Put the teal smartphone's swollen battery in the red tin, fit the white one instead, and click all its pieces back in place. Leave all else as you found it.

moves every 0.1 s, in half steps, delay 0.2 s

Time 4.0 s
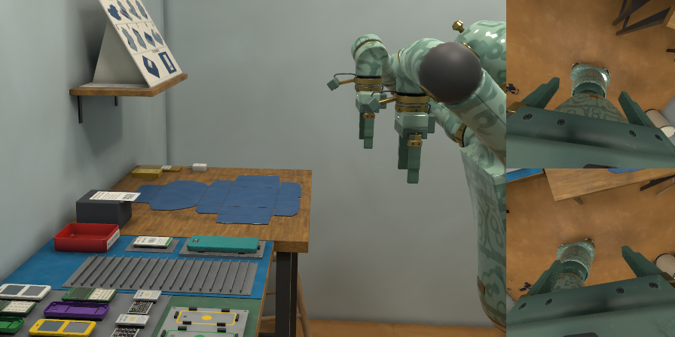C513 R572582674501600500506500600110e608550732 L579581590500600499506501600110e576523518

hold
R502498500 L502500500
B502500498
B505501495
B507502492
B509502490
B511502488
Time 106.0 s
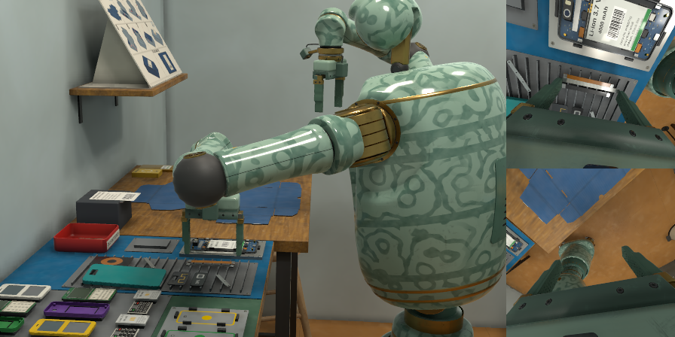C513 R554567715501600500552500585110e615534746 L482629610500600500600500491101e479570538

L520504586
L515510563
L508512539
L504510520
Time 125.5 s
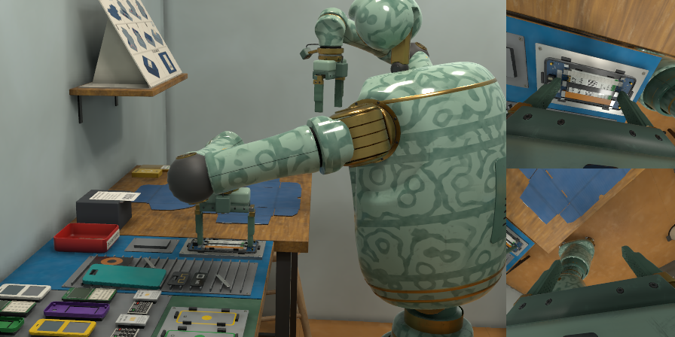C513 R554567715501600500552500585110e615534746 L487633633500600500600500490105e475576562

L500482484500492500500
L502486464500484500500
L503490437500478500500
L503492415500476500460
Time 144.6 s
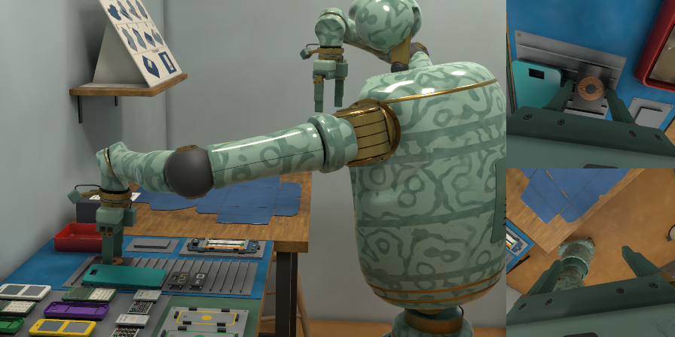C513 R554567715501600500552500585110e615534746 L427635609492600501510500599063e475570551

L502502500500500500491
hold
hold
hold
L500502498502500498493
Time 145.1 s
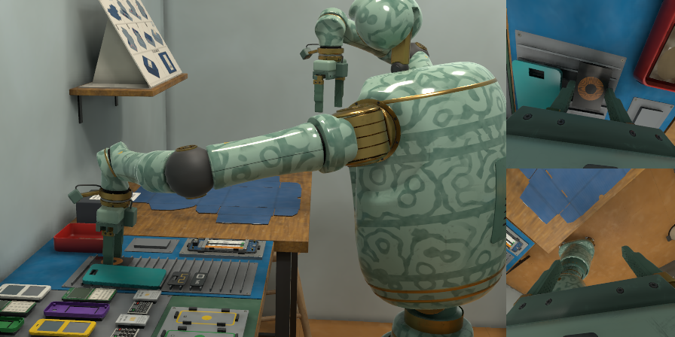C513 R554567715501600500552500585110e615534746 L427635609492600500510501599055e475570551

hold
L500504500500500500500
hold
hold
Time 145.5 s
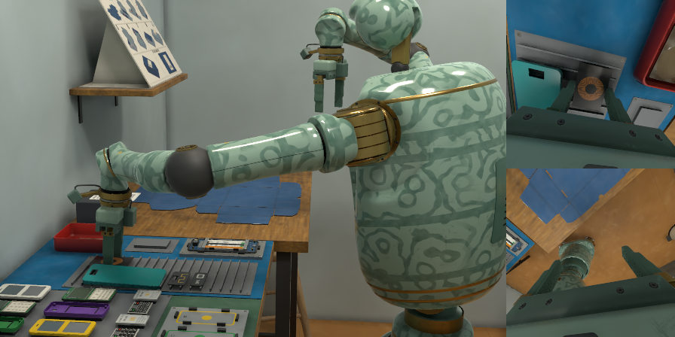C513 R554567715501600500552500585110e615534746 L427635609492600501510500600055e475570551

hold
L502494498
L504486500
L517478506
L538478516
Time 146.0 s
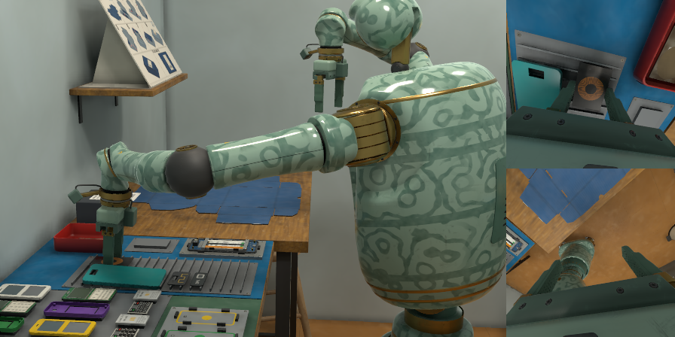C513 R554567715501600500552500585110e615534746 L427635609492600500510500599055e475570551

L565482527
L586484535
L599488539
L603490541
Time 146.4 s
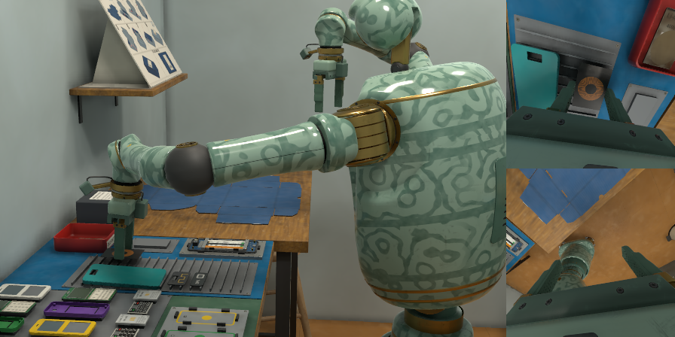C513 R554567715501600500552500585110e615534746 L435630612491600501510500599055e475568549

L603494543
L603496543
L603498543
L601500543
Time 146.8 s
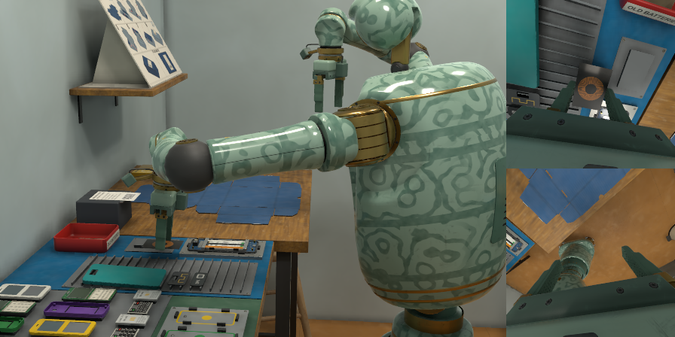C513 R554567715501600500552500585110e615534746 L456628620491600501510500600055e475567549

L597502540
L586504535
L565508525
L542512518
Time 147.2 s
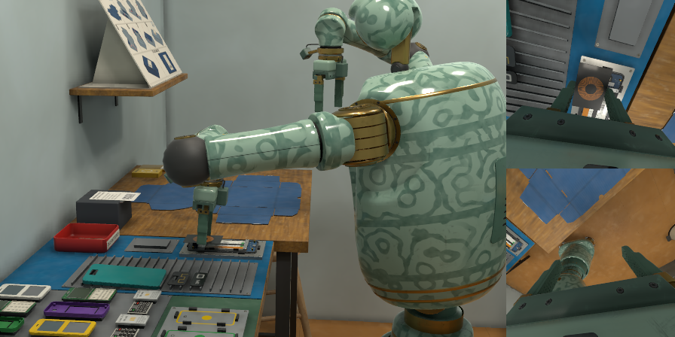C513 R554567715501600500552500585110e615534746 L477629629491600501510500600055e473566558

L521510508
hold
L500500500
hold
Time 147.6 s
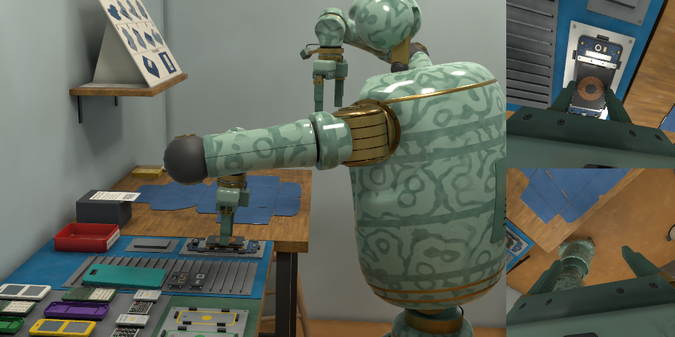C513 R554567715501600500552500585110e615534746 L487631633492600500510500599055e473567564

L500500500
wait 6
L500502500501500506500
L500504500501500512500
L500504500
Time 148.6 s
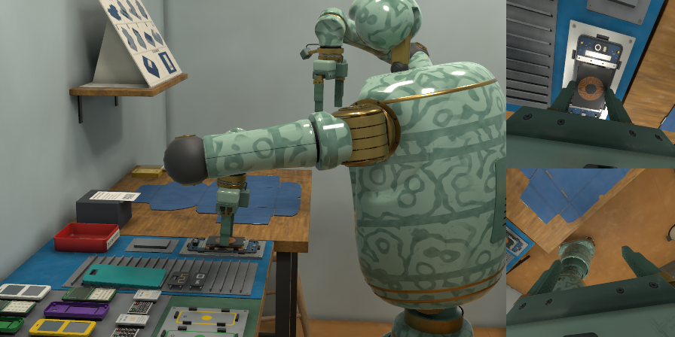C513 R554567715501600500552500585110e615534746 L487631633492600501510500599055e473568564

L500506500
hold
L502502498
L504500498
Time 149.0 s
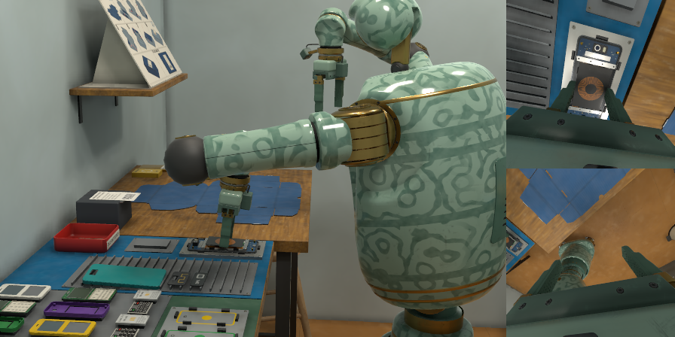C513 R554567715501600500552500585110e615534746 L487632634487599501510500599055e473568565

L504500498500500502510
L504500500500500502505
L502500500500500498500
L500502500499498492500
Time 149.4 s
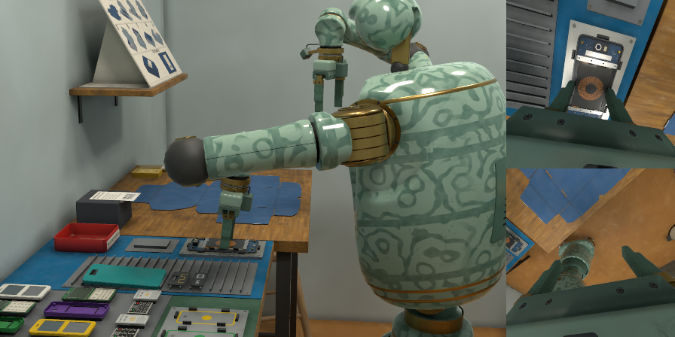C513 R554567715501600500552500585110e615534746 L487633633486599501510500599065e473568564

L498504500501498488500
L498502500501500492500
hold
hold
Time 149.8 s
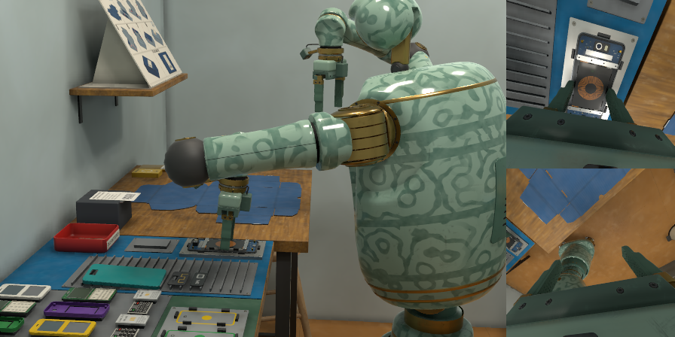C513 R554567715501600500552500585110e615534746 L487633633491600501509500600060e473569564

L502498500500500500494
hold
hold
L500500500500500500497
